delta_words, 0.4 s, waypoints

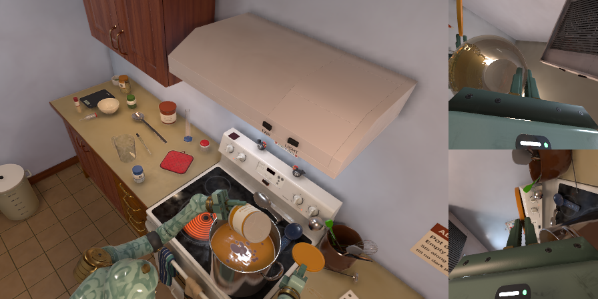R 348 1015 462, 53 26 80, -15 97 -22, 8. L 133 918 658, 80 -49 -34, -27 -81 52, 7. Base. Camera 1375, 5 69 72, 100 -7 0

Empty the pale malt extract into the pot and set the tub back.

R right 0 close 8 L right 1 near 1 tipaway 1 close 7
